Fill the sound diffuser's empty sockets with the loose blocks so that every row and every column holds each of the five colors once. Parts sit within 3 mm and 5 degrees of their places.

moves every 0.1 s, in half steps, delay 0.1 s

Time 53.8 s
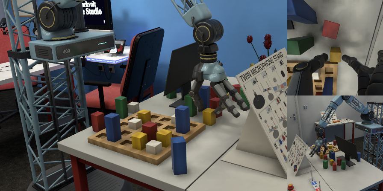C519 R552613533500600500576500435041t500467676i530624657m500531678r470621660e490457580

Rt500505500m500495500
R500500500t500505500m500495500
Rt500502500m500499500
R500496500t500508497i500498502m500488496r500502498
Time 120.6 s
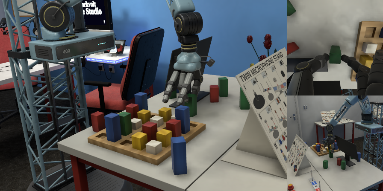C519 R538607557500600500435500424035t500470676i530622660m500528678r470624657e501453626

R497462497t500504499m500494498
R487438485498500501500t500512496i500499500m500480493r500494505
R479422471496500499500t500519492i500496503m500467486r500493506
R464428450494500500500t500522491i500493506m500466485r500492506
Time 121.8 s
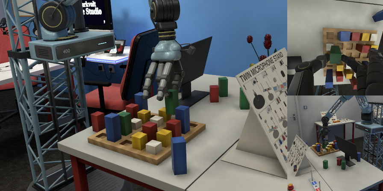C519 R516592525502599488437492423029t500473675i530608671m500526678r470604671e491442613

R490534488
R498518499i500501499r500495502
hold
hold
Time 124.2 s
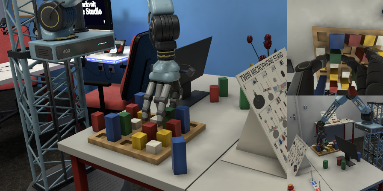C519 R514605517500600498438498422029t500473675i530596676m500526678r470594676e495452597

Rt500511497m500481494
Rt500501500m500499500
Rt500499500m500501500
hold
Rt500499500
Rm500500499
Rt500495500i500502499m500504500r500502499
Rt500494500i500515492m500505500r500515492
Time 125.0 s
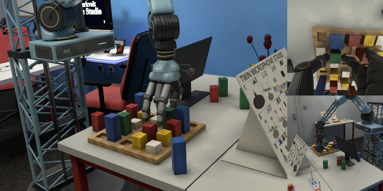C519 R514605517500600498438498422034t500471676i530596676m500528678r470594676e494452597

Rt500494500i500517490r500520489
Rt500497500i500516490m500502500r500520488
R500488500i500513491r500517488
R501470502i500512490r500511491
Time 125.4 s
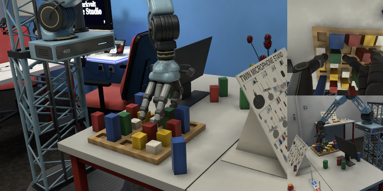C519 R514605517500600498438498422044t500465676i530611668m500533678r470612667e494452597

R509454516500498500500t500497500i500509492m500503500r500508494
R526442536501492502500i500506495
R543442558501486502500e493468565
R554452573500484500500e496472570
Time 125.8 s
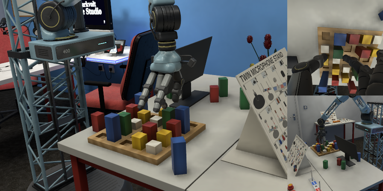C519 R516596521500600498440498420048t500464676i530623658m500535678r470624657e492447603

R560466580500484500500
R563474583502482499500
R564482585502480501500
R566488585502480501500
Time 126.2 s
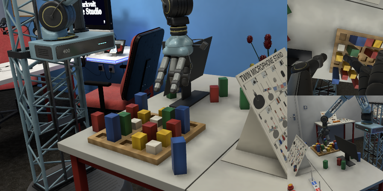C519 R529587538500600498450499413050t500462676i530625657m500536678r470624657e491441617

R566492586500482500500
R564496585500482500500
R564500585502482499500e509506550
R564506585502480499500
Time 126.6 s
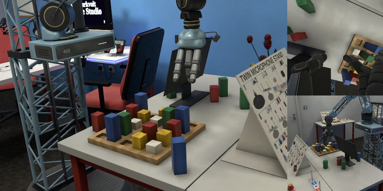C519 R543585556500600498463498407050t500462676i530625657m500536678r470624657e491440628

R564512587502480499500
R564516585502482499500
R562522581502482499500
R561532582500482500500
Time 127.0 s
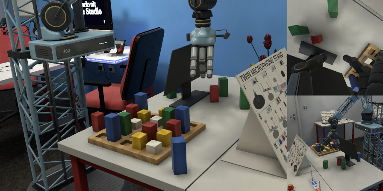C519 R556587575500600499477499403050t500462676i530625657m500536678r470624657e494443638

R556542573499484498500
R543554558501488498500e530540522
R528552537501492498500
R514544519
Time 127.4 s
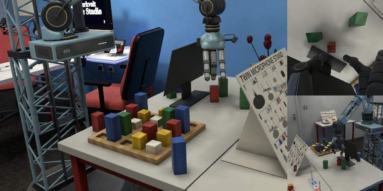C519 R568596590500600499488499401050t500462676i530625657m500536678r470624657e499450644

R506526505
R500510500
hold
hold
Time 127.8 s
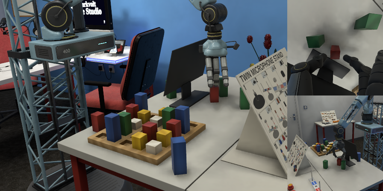C519 R570603593500600500490500401050t500462676i530625657m500536678r470624657e502454645

R499500498
hold
R500502500
R502514499501500502500
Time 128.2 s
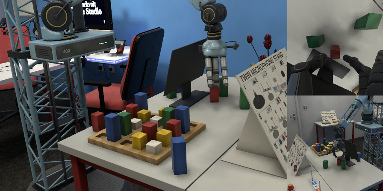C519 R570603593501600500490500401050t500462676i530625657m500536678r470624657e502454645

R503526497501502502500t500502500m500498500
R501532498t500505500m500495500
R500526500
R500516500t500505500m500495500
